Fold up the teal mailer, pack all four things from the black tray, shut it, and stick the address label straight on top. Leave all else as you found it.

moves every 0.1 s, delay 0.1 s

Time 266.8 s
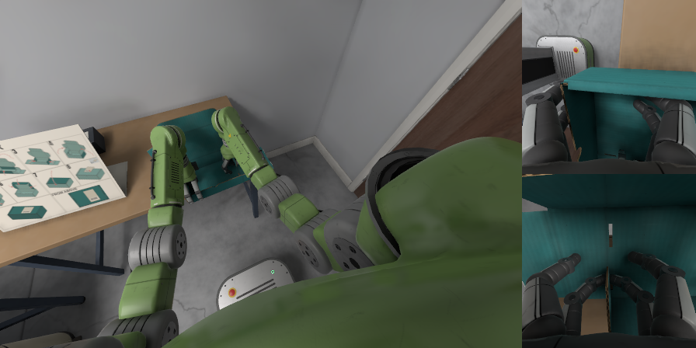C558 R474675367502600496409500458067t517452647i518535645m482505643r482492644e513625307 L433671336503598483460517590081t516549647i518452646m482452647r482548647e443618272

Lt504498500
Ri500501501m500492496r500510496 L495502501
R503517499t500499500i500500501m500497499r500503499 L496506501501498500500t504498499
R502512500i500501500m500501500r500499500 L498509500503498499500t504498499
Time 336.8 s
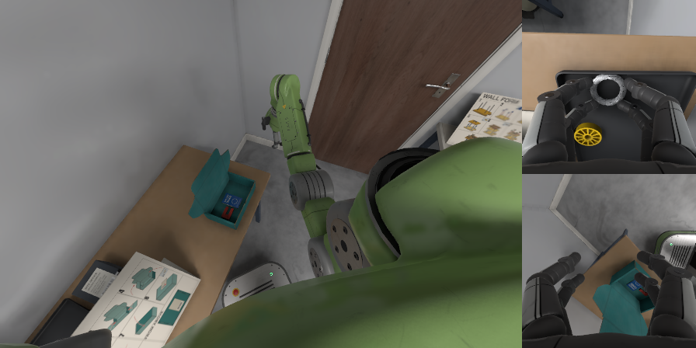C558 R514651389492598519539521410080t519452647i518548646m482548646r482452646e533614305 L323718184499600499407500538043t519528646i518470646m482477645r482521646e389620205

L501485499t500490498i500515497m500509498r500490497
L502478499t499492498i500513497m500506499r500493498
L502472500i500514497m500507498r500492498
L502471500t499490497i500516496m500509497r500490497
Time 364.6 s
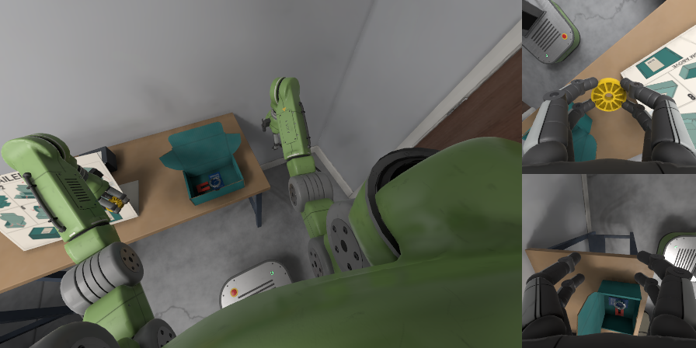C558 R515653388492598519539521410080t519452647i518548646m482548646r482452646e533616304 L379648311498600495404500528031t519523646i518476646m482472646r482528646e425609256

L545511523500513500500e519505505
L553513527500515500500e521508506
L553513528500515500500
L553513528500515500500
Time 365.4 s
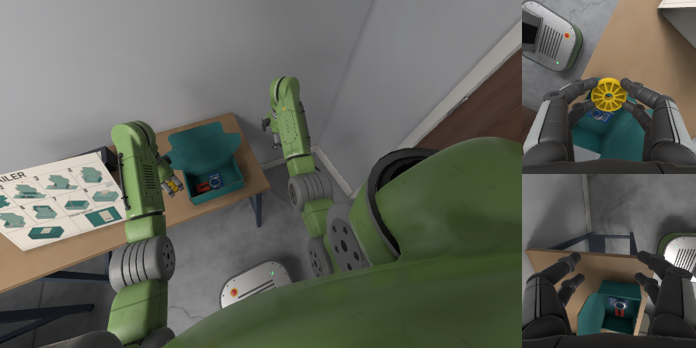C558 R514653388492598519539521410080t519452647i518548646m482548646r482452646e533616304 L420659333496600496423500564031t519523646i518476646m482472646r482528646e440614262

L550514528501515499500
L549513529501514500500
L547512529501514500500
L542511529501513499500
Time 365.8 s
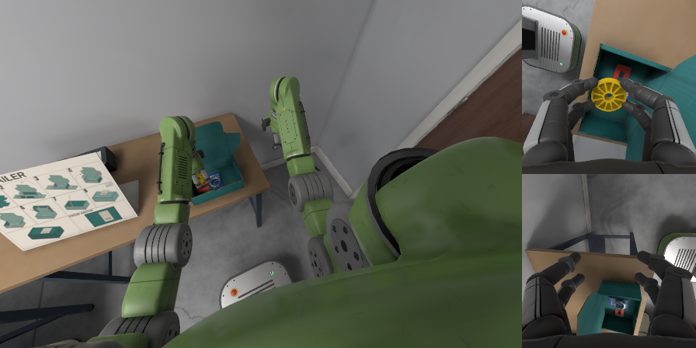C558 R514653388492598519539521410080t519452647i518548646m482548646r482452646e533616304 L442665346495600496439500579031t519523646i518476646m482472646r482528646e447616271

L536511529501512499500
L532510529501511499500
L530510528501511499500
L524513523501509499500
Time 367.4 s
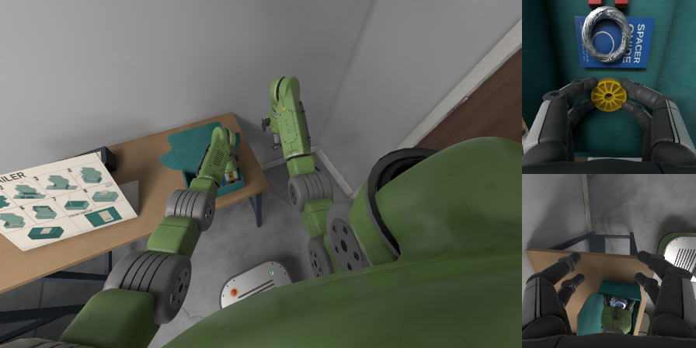C558 R514653388491598519539521410080t519452647i518548646m482548646r482452646e533616304 L464695365495600498462500592031t519523646i518476646m482472646r482528646e458614291

hold
hold
R481489504494500503500t500503499i500497500m500496500r500503500 Lt500492497i501511496m501511497r501488497
R462478508489499507500t500508499i500491500m500491500r500509500 L499500498t500497499i500504499m500504499r500496499
R456476509488499508500t500511500i500488500m500487500r500512500 L498500498t500501500i500499500m500499500r500501500
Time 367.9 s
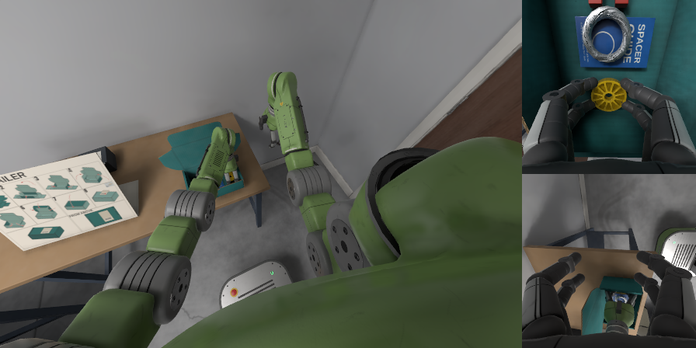C558 R511651389490598516539519410079t519453647i518548646m482548646r482452646e532614307 L464695365495600498461500592031t519523646i518476646m482472646r482528646e458614291

R457481506488500508500t500511500i500488500m500487500r500512500 L498499498t500501500i500499500m500499500
R458483503489500507500t500511500i500488500m500488500r500512500 L498492497t500502500i500499500m500498500r500502500
R459485501490499507500t500511500i500488500m500488500r500512500 L499482497t500502500i500498500m500498500r500502500
R460486500490499508500i500492500m500493500r500508500 L500467498t500508500i500493500m500494500r500506500
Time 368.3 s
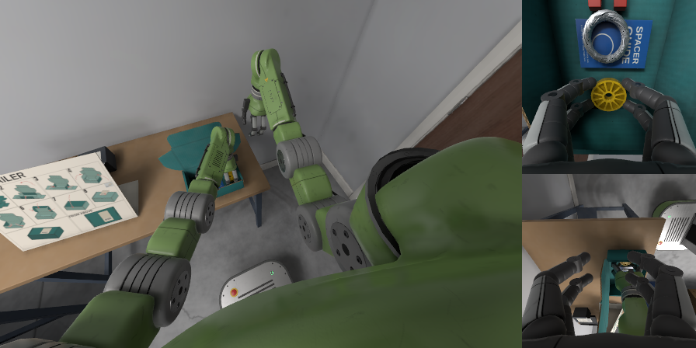C558 R490642392477597495538504408048t519468646i518532647m482532646r482468646e525601321 L464692364495600498461500592036t519526646i518474646m482469646r482530646e458615290

R462488499490500507500t500506499i500491498m500491498r500509498 L499456498t500509500i500491500m500493500r500507500
R477492499494500504500t500501500i500498500m500499500r500501500 L490457494i500493500m500496500r500505500
R492497499t500502500i500497500m500498500r500503500 L479465489i500497500m500500501r500501500
Rt500511497i500485496m500486496r500514496 L463480482
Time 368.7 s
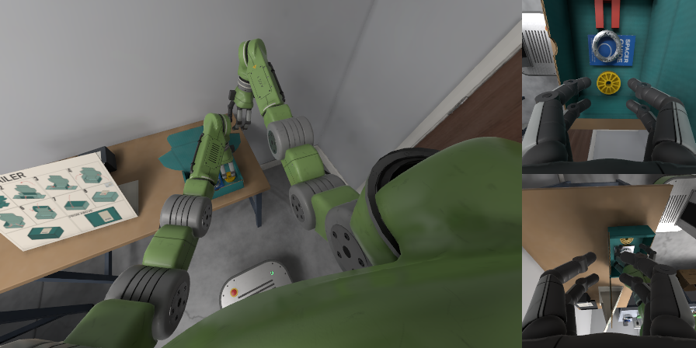C558 R477638392470594484539496408034t519475646i518524646m482524645r482476646e519593330 L462678364495600499462499592052t519534646i518466646m482464646r482536646e457613287

Rt500501501i500499501m500500501r500501501 L449493476
Rt500503499i500495499m500495499r500505499 L442499473m500501500
Rt500496501i500506502m500506502r500494502 L441499473
Rt500498501i500504501 L444498473499500499500
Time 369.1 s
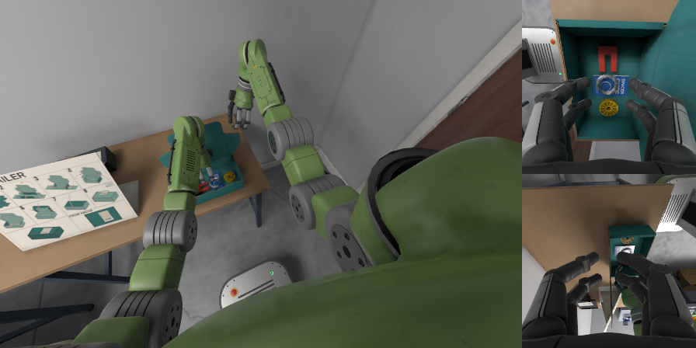C558 R477638393470594484539497408023t519479645i518518645m482519645r482481645e519593330 L439672354495600499462499592053t519535646i518466646m482465647r482535646e448617279

L449493473
Rm500502501 L463477473501500496500
L476461474502500493500
L478451483503500491500
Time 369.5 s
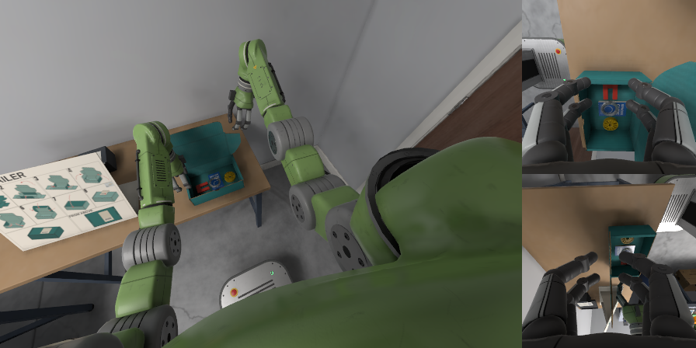C558 R477638393470594484539497408030t519477647i518522646m482523646r482477646e520593330 L422668344499600500462500592053t519535646i518466646m482465647r482535646e440618270

L474447494503499490500
L470447501503499489500
L468450506503500489500
L475466518503500490500
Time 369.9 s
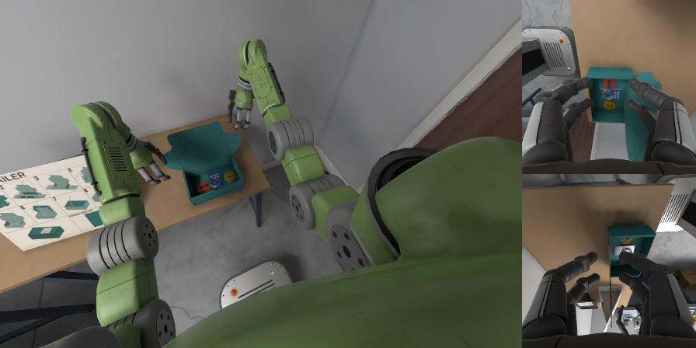C558 R477638393470594484539497408030t519477647i518523647m482523647r482477646e519593330 L411646341514599505461501592053t519535646i518466646m482465647r482535646e431607270

L483484531503500491500
L489497540503500491500e477480535
Re499498502 L493504543504500492500e480481533
L498504528
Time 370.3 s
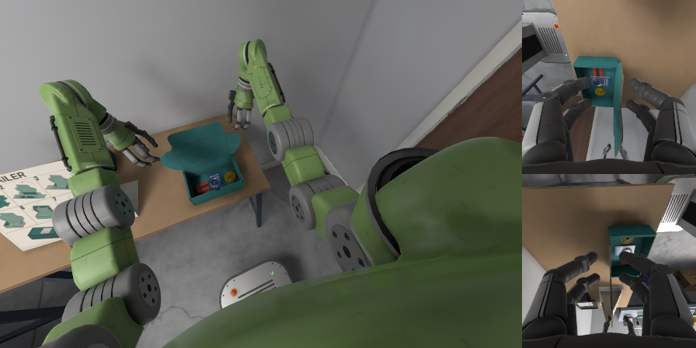C558 R477638393470594484539497408030t519477647i518523647m482523647r482477646e520593330 L403637354529595508462504592053t519535646i518466646m482465647r482535646e420595282

L501501509502499499500
hold
hold
hold
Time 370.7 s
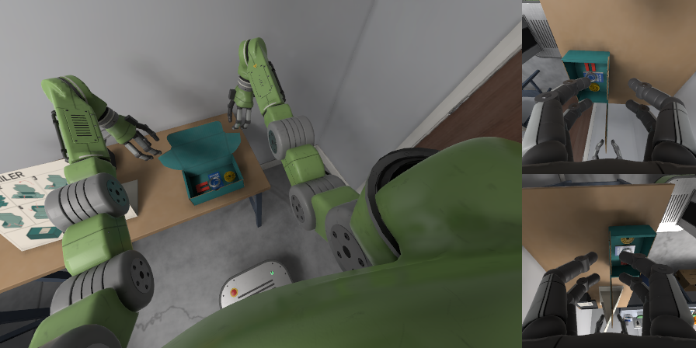C558 R477637392470594484539497408030t519477647i518523647m482523647r482477646e520592329 L402637361533594510461503592053t519535646i518466646m482465647r482535646e417591286

L500500499
L500501499
R500500500 L499501498
hold
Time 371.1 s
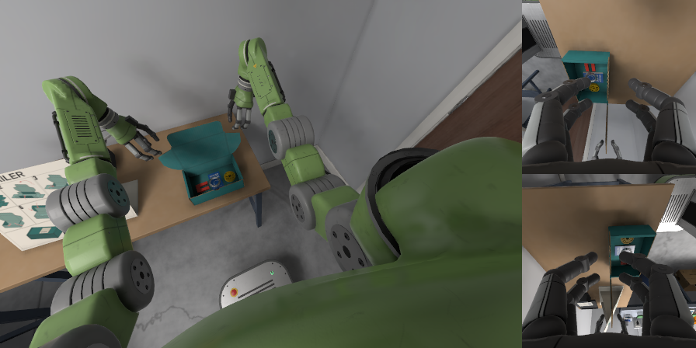C558 R477637393470594484539497408030t519477647i518523647m482523647r482477646e520592329 L402638361533594511461503592053t519535646i518466646m482465647r482535646e417592286

R501499498
hold
L501499498
R499506496t500505500i500495500m500495500r500504500 L505506499t500495500i500505500m500505500r500496500
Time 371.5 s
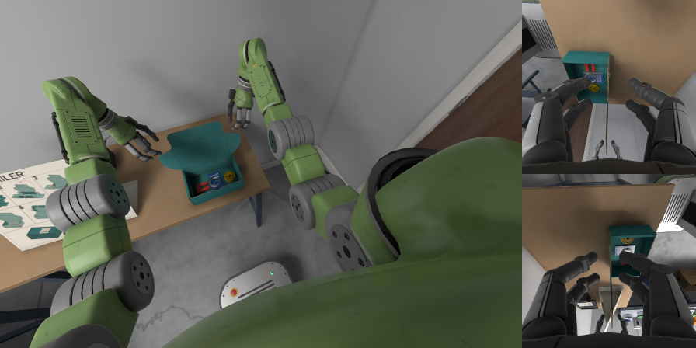C558 R477637393470594484539497408030t519477647i518523647m482523647r482477646e520592330 L402638361533594511461503592053t519535646i518466646m482465647r482535646e417592286

R496519492501501501500 L511518500
R494527490t500505500i500495500m500495500r500504500 L514526500501500500500m500505500r500496500
R493527492t500505500i500495500m500495500r500504500 L512526501t500496500i500505500m500505500r500496500
R493522494t500505500i500495500m500495500r500504500 L509522501t500496500i500505500m500505500r500496500
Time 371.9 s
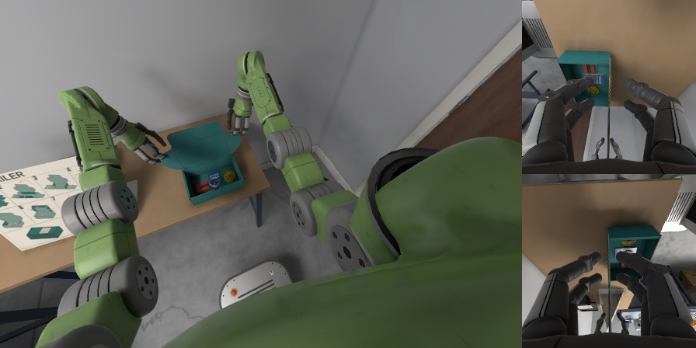C558 R475646390469594485538498408020t519482647i518518647m482518647r482481646e519598327 L406646361533594511461502592044t519530646i518470646m482470647r482532646e420597285

R495517495t500505500i500495500m500495500r500504500 L507517501t500496500i500505500m500505500r500496500
R497510497t500505500i500495500m500495500r500504500 L504510500t500496500i500505500m500505500r500496500
Rt500505500i500495500m500495500r500504500 Lt500496500i500505500m500505500r500496500
Rt500505500i500495500m500495500r500504500 Lt500496500i500504500m500505500r500496500
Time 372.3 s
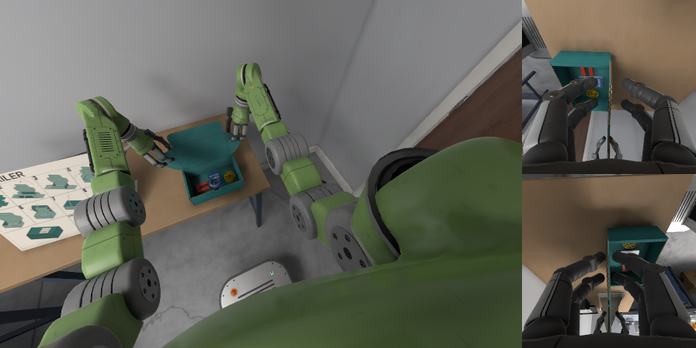C558 R473653389469594485538498408007t519489647i518512647m482513647r482486646e519603326 L409652362533594511461502592033t519525646i518476646m482476647r482527646e421602285

Rt500505500i500495500m500495500r500504500 L501499498t500496500i500504500m500505500r500496500
Rt500505500i500495500m500495500r500504500 Lt500496500i500504500m500505500r500496500
Rt500500499i500499500m500495500r500504501 Lt500496500i500504500m500505500r500496500
Rm500499499r500504500 Lt500496500i500504500m500505500r500496500
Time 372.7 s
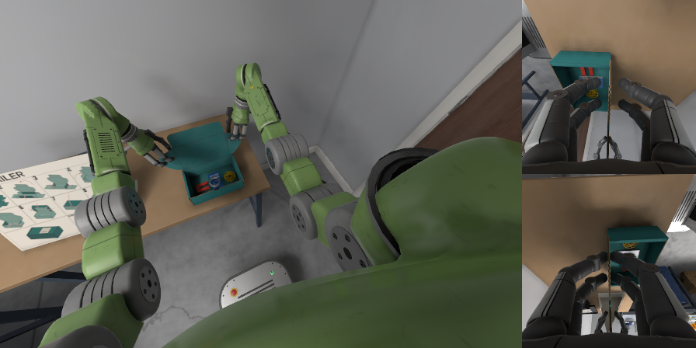C558 R473652389469594485538498408000t519492648i518508647m482509647r482490646e518603326 L409652362533594512461502592024t519520646i518481646m482481647r482523646e421602285

Rm500500499r500502500 Lt500496500i500504500m500505500r500496500
Rt500507498i500492497m500492497r500506497 Lt500496500i500504500m500505500r500496500
Rt500512496i500485494m500485494r500512494 Lt500496500i500504500m500505500r500496500
R501499497500505500500t500514495i500481491m500481491r500516492 L501499497500495500500t500496500i500505500m500505499r500496500
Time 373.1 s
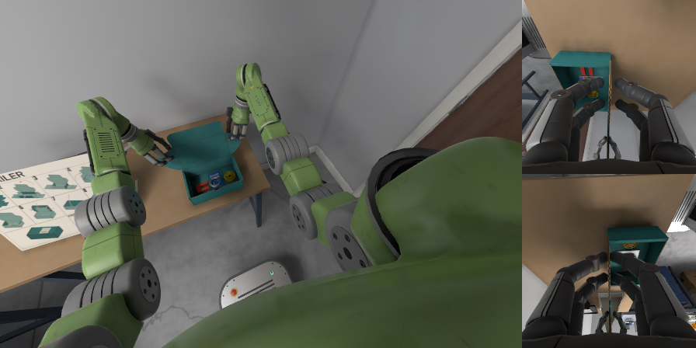C558 R473652389469594485538498408000t519492647i518508647m482507647r482492647e518603326 L409653362533594512461502592013t519515646i518486646m482488647r482518646e421602285

R502499494500514500500 L503499494500486501500t500496500i500505500m500505499r500496500
R503499491501521500500 L504499492500479501500t500496500i500505500m500505500r500496500
R503499489501524500500 L506499491501476500500t500501500i500505500r500496500
R502499490500526500500 L507499491500474500500i500505500m500499500r500496500
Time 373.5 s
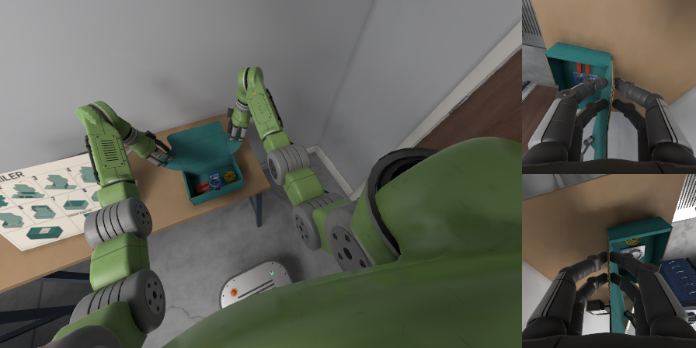C558 R474652387467594494516499401000t519493647i518507647m482507647r482493646e520609321 L410652360528594519441501581005t519512647i518491647m482492647r482513646e424608280

R500499491499527500500 L507499493499473500500i500504500r500496500
R499499492499528500500 L507499495499473500500r500496500
R498499491500528500500 L508500496499473500500r500496500
R497499490500528500500 L509500495500473500500r500496500
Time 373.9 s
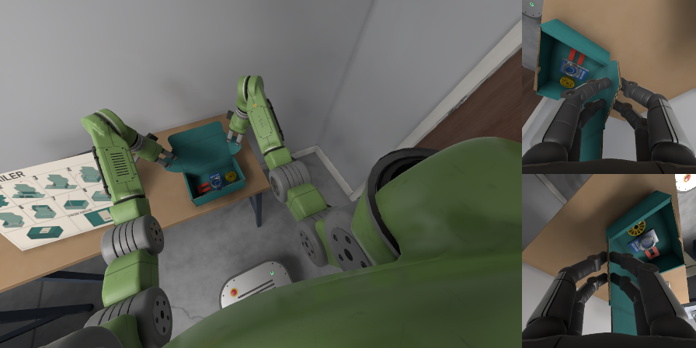C558 R473652384467594507475499403000t519493647i518506647m482506647r482493646e521617313 L412652358518594528414501551005t519516648i518495647m482488647r482509646e429616274

R496499490500528500500 L509499495500472500500t500497499r500498500
R496499490501527500500 L510500496500472500500t500493497i500506497m500509496r500495497
R495500490501527501500e497506484 L510500497501472501500t500488496i500512494m500515494r500490495
R495500490502527501500e497507484 L511500497502473501500t500485494i500515492m500518492r500486493e508503496
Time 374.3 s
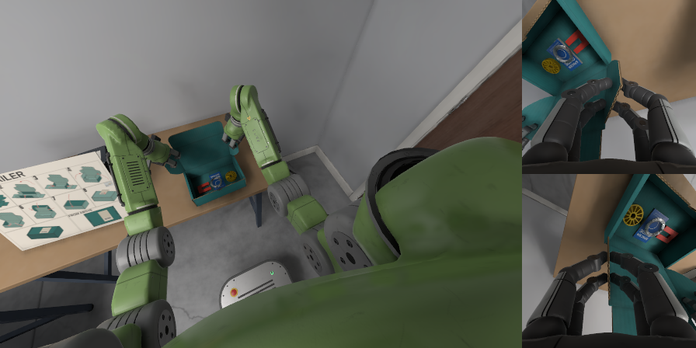C558 R472652381473594521438500422000t519493647i518507647m482506647r482492646e521623305 L415652357504594533401501511001t519516647i518499645m482489647r482506646e434623269

R495501489503526502500e497504492 L511500497504474501500e514509491
R496502488504524503500e499513482 L511502495506475501500t500488495r500486493e508507495
R497503487507522504500 L511502494507478502500
R498504486509519506500 L511504491510482503500
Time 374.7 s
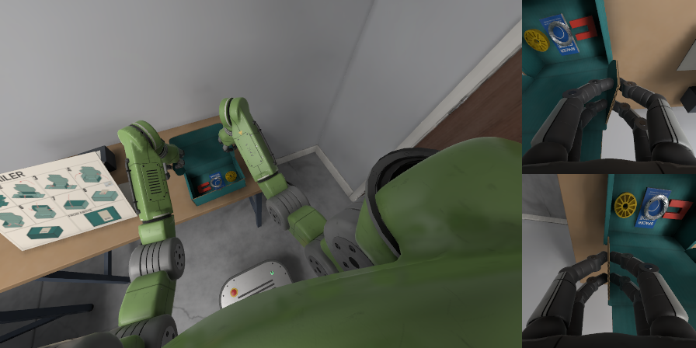C558 R470653378480592532415500447000t519493647i518507647m482506647r482492646e520627297 L418653356491592537403500477000t519514647i518500645m482491646r482506645e441626264

R501506485512514507500 L511506488514486504500
R503508484514508507500 L510508487515492505500
R505509484515503507500 L508509487515497505500
R505510486515500507500 L506511487515499506500
